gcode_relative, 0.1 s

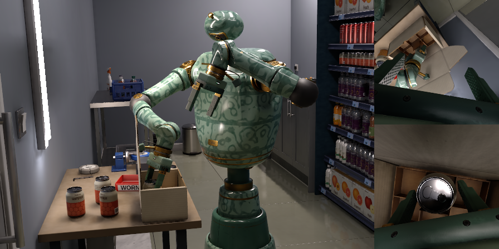R 479 17 891, 37 -6 -93, -17 -99 0, 74. L 408 226 1193, 34 -24 -91, 93 21 29, 110. Base. Camera 1394 1368 1417, -62 -76 -18, -77 64 -4

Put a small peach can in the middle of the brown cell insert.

T1 G91 G1 X-0.1 Y0.0 Z1.1
